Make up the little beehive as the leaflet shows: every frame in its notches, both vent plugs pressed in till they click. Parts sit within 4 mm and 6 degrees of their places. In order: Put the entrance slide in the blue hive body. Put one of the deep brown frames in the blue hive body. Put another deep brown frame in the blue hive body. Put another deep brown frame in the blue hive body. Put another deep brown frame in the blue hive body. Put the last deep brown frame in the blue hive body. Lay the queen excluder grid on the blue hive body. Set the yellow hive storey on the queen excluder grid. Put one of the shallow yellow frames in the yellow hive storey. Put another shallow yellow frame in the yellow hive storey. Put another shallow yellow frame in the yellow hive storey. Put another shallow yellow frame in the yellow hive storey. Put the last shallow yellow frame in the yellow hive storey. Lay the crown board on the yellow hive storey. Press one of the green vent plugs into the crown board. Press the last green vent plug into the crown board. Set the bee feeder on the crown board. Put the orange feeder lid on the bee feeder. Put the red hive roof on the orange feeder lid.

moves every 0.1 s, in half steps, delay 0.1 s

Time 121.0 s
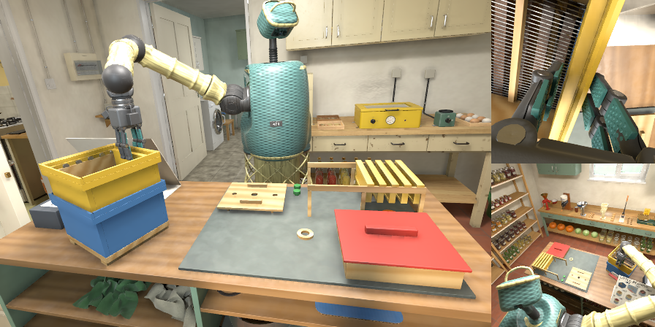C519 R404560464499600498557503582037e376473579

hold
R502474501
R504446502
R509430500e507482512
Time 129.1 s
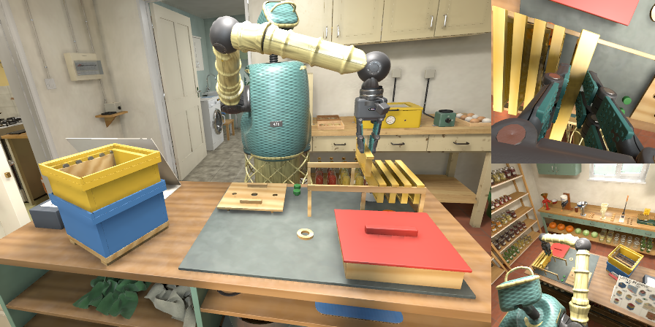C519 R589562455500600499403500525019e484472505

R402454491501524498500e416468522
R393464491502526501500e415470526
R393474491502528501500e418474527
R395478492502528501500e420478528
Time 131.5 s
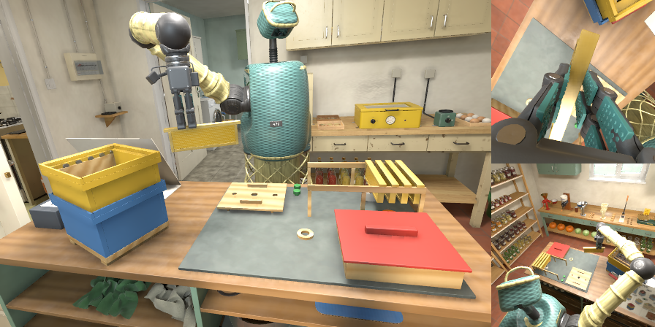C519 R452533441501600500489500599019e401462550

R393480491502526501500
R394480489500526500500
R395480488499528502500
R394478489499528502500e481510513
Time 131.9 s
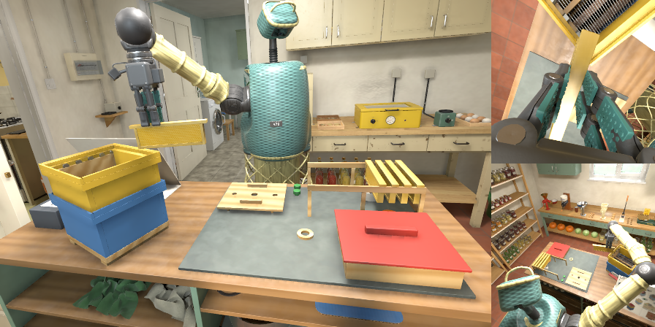C519 R428529438501600500510500600019e396464554

R396478490499526502500e480514510
R394480489499526502500e486512507
R394482489501526503500e491510500
R396482490501526503500e492512498
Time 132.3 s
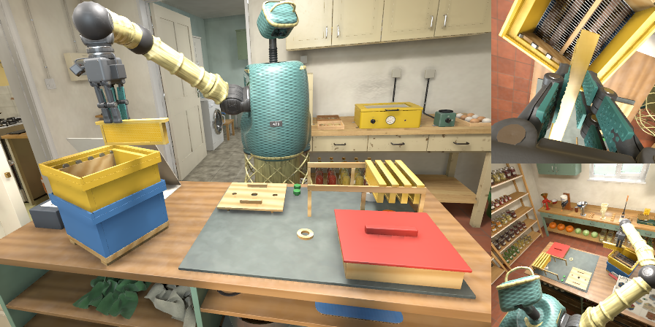C519 R405525436501600500529500596019e392467556

R396486490499528502500
R394490489499528502500
R396502490499526502500
R402514491499524502500
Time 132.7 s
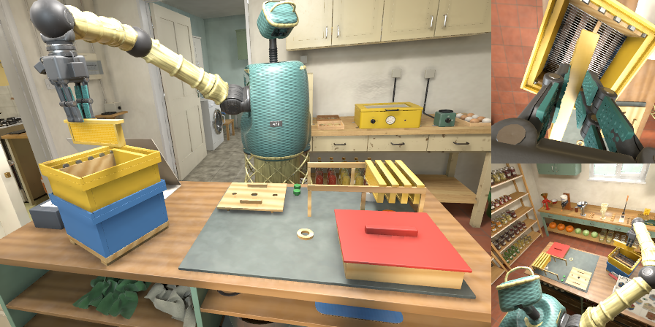C519 R382523434501600500548499588019e391470554

R424528492499520502500e489528486
R447538495499514502500e487528489
R473540496499508502500e489520495
R494530499e490512497
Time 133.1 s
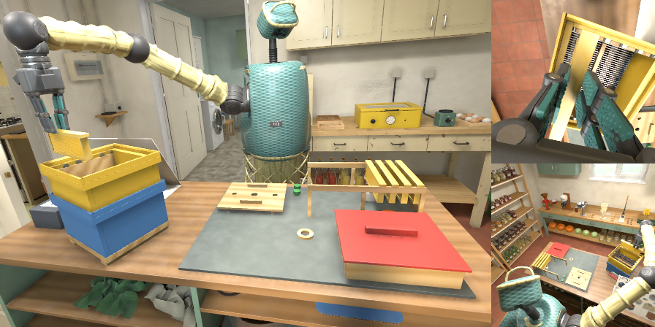C519 R369531433500600500558500582019e389475552

R504514500
hold
R502498501
hold
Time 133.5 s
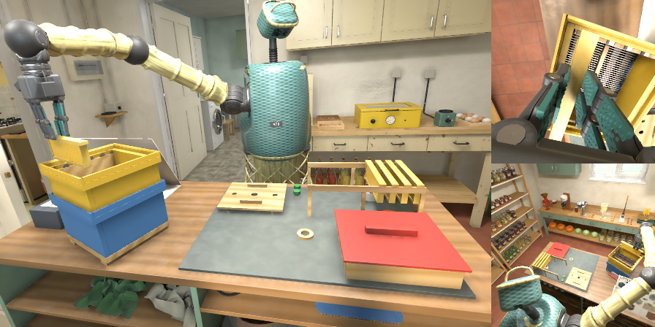C519 R369533433500600500558500582019e388476552

R502500501
R504510502
R504524502
R503544504
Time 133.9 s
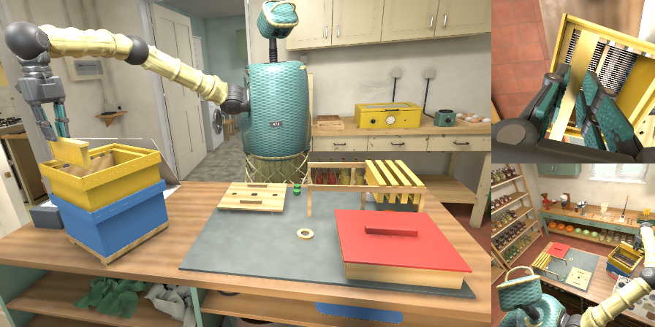C519 R369536433500600500558500582019e388477552

R502562501
R500566500
R502562501
R502546501
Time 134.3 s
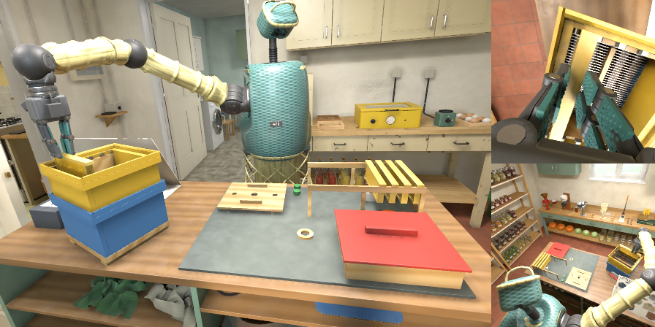C519 R369549433500600500558500582019e385480552

R502532501e490516502
R502522501
R502518501500500500510
R502508501500500500505
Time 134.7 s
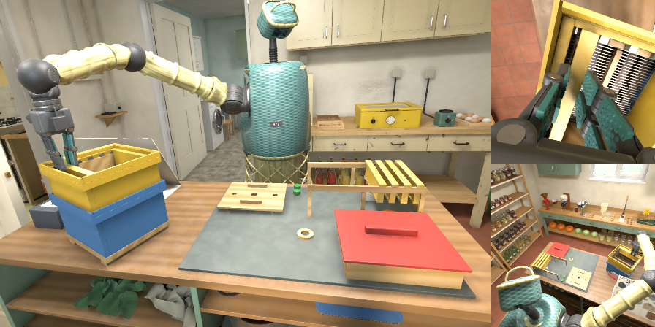C519 R369556433500600500558500582020e384483552

R504502500
hold
hold
hold
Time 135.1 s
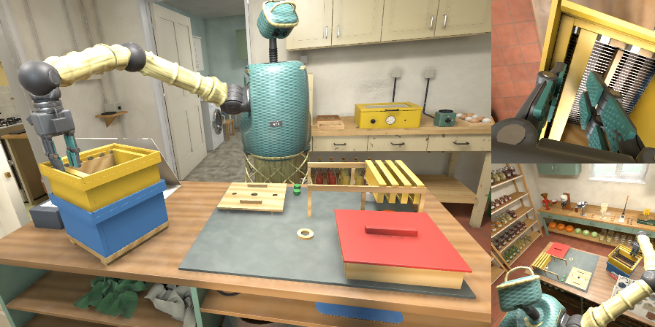C519 R369556433500600500558500582027e384483552

hold
hold
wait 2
R502476501
R506452501500498500500
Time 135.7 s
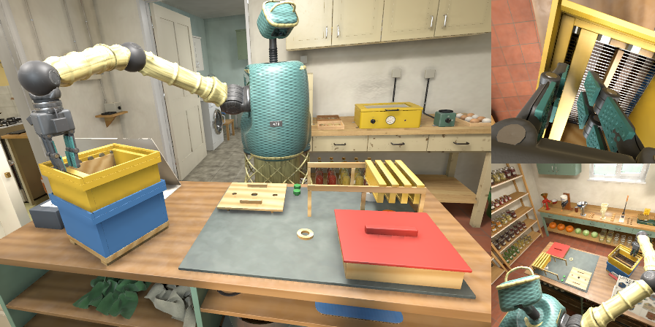C519 R369556433500600500558500582025e384482552

R523440502498494499500
R547444505498490499500
R574460507496482498500e502478519
R597478506496476498503e499482521
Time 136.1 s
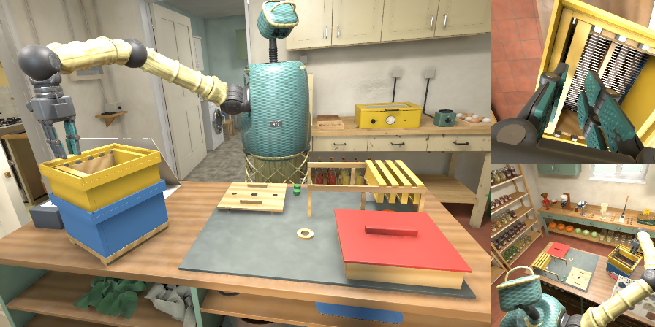C519 R376544433501600498553501585025e386477555

R607492509496474498500e500484518
R611498509495474497500e502484514
R610506511495474497500e502488510
R611508509495474497500e505490503
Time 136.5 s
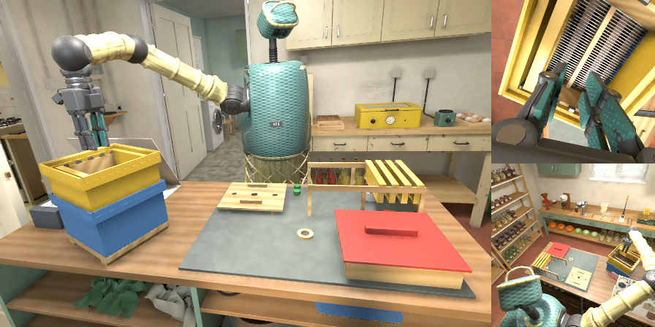C519 R399543435502600495536504593027e386473558

R612510507495474496500e508492497
R612510507495472496500e510492494
R612508507495472497500e511492492
R611508509495474497500e513492486
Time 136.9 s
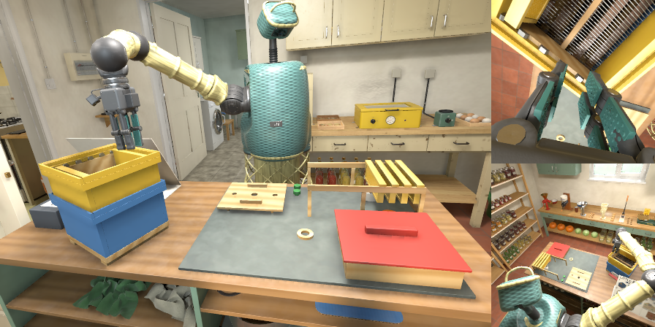C519 R422545437505600492516507598028e388471557

R613510510495474496500e514492485
R611510509495474496500e518492482
R611510509495474496500e521494479
R610510511495474497500e523494475
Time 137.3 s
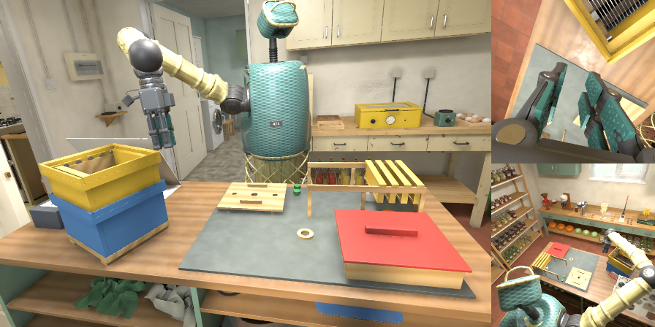C519 R446547439508599490497511599028e393469553

R611508509495472497500e524494474
R611508509495472496500e527494471
R611510509495474496500e531494468
R611508509495474497500e533494467
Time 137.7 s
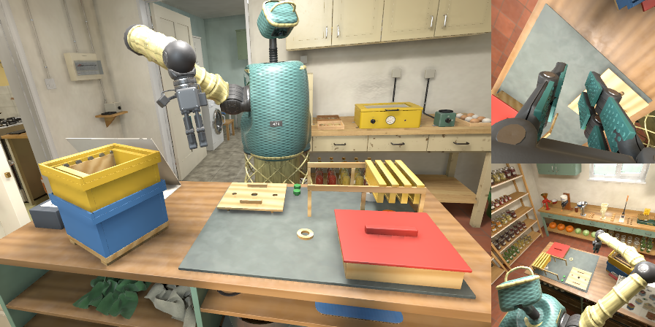C519 R469549442512599488478514596028e399467547

R610510511495474497500e535496464
R611510509495474496500e538498463
R611508509495474496500e540498462
R611510509495472497500e543498461
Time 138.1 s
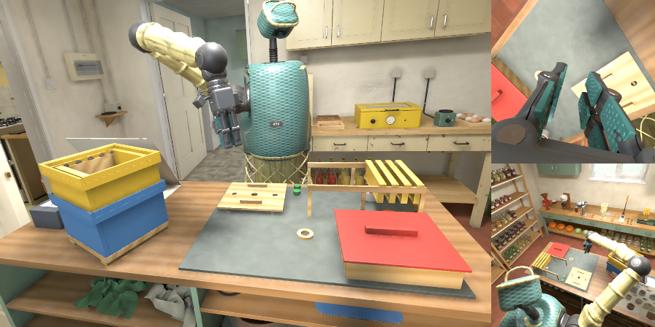C519 R493551444516598487460518590028e408466539

R611510509493472497500e546500460
R611508509494474495500e548502459
R610508511495474496500e551504458
R610508511495474497500e554504457
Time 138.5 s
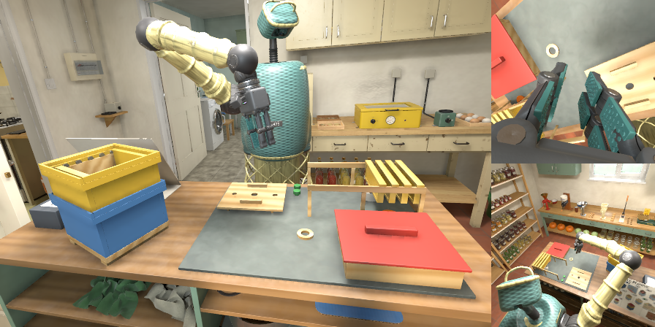C519 R517553446521597487443523579027e419466530

R610510511495474497500
R609510508495474497500
R609508508495472497500
R610510511495474496500e560516458
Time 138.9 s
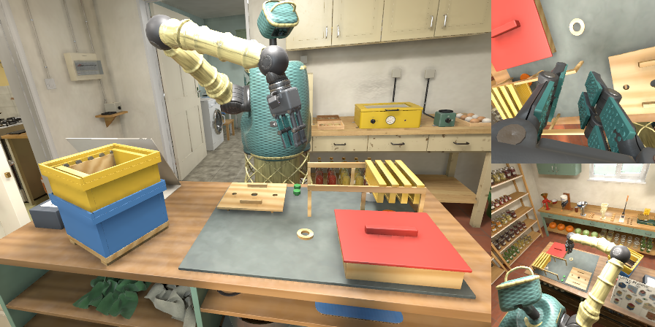C519 R540555449524596488429526566027e433466521

R612510511494474495500e562518459
R610510511493474497500e566518460
R609510508495474497500
R611514509495474497500
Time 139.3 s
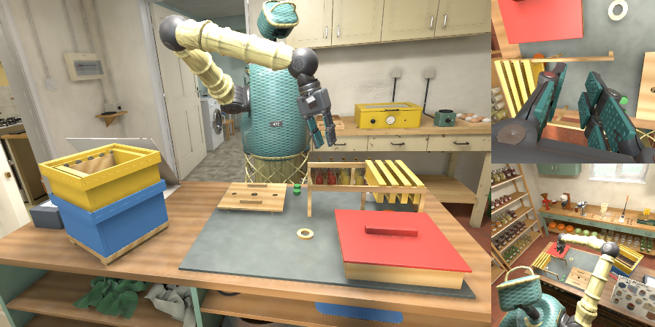C519 R564556451528595489418530549028e448470512

R609518508495474497500
R607524509495474497500e573532464
R602532509495476496500
R592542506495478496500
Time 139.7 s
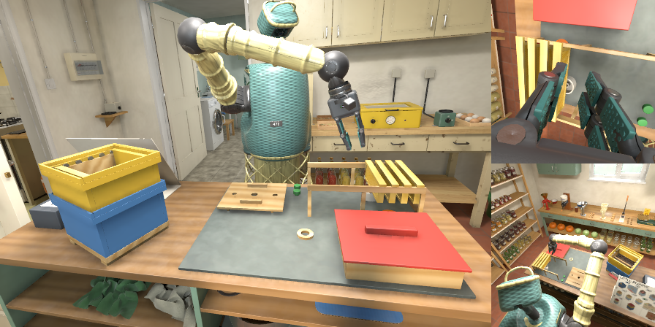C519 R587561453531595492411532532028e464476504

R571548505495482497500
R548552505496488498500
R524546500
R507534499499498497500
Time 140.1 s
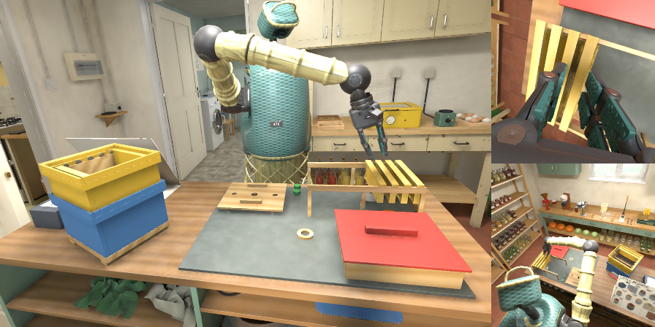C519 R601571454533594493408534520028e474482500

R500516500
R499506502
Re499504497
hold
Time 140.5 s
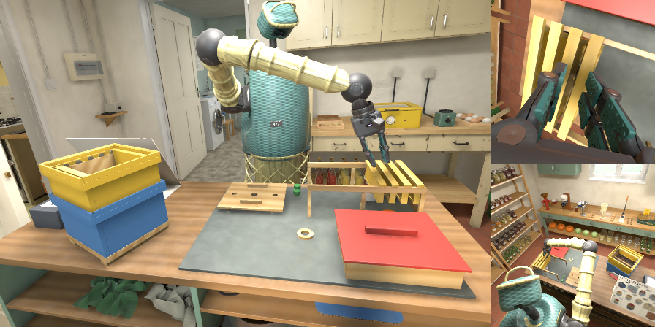C519 R601575454534594493408535520028e474484499

hold
hold
hold
R500518500499500502500
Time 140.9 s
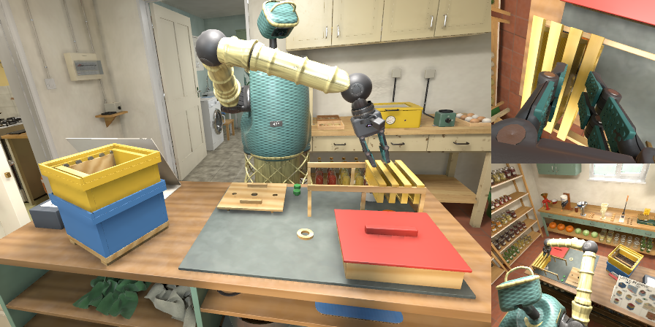C519 R601575454534594493408535520028e474484499

R500538500
R500548500
R500544500e503522490
R499532502
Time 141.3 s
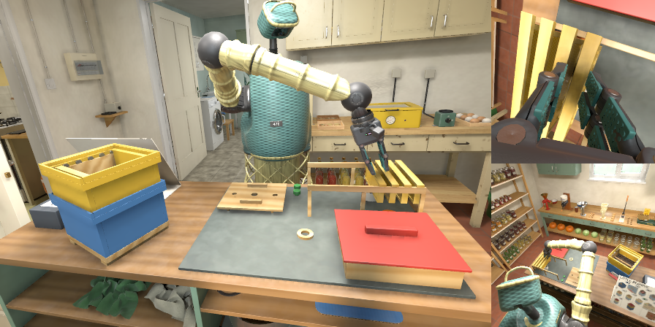C519 R601584454534594493408534520027e476487497

R499520502
R502514501
R502512501
R498508499
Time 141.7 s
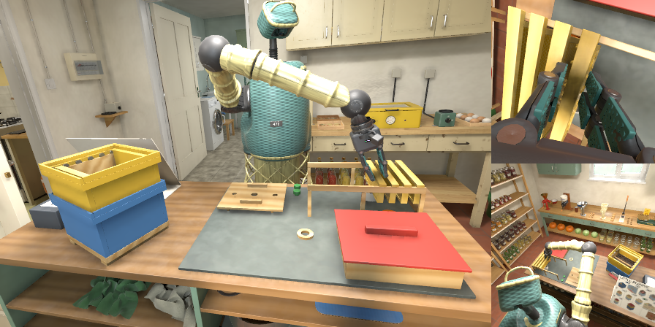C519 R601587454534594493408534520028e476489497

R496502500501500503500
R495500502500500504500
R496498503500500504500
R499500502502500505500
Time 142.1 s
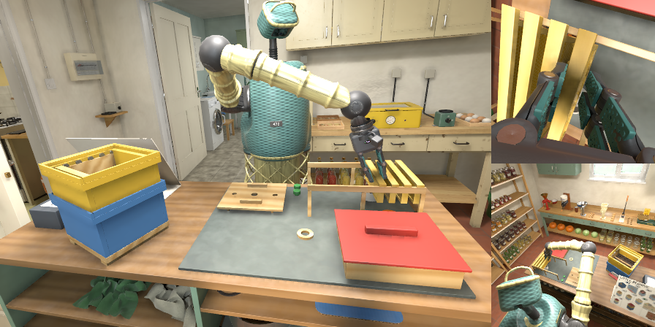C519 R600588454532595493407532520028e477488497

R500500500503500508496
R500498500504500515500
R503498499503500521500
R506498501504500524500
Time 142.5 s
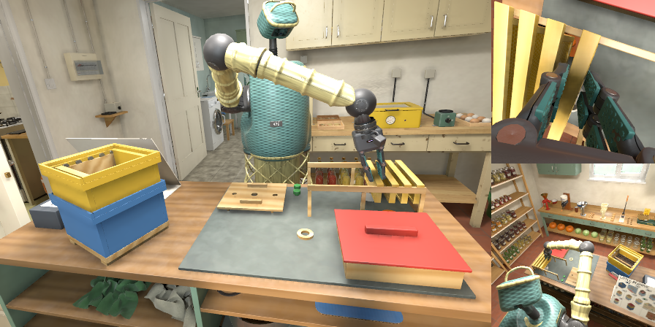C519 R600588454522597496405522520024e483487497

R506496501505502527500
R504496497506502525500
R505496498505500522500
R507498499504500515500e535506501
